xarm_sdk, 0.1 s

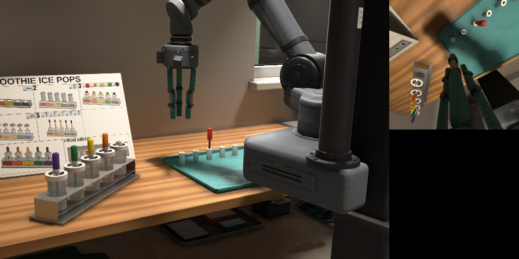R 573 -10 170, -1 1 -100, -4 -100 -1, 34. Base. Camera -497 865 445, 73 -64 -23, -65 -76 2
arm.set_servo_cartesian([573.0, -10.1, 170.5, -179.4, 0.5, -2.3])
arm.set_gripper_position(229)
base.move(0.0, 0.0, 0.0)

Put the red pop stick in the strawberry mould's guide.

arm.set_servo_cartesian([574.2, -73.3, 154.5, -179.6, 0.4, -2.4])
base.move(0.0, -0.1, 0.0)
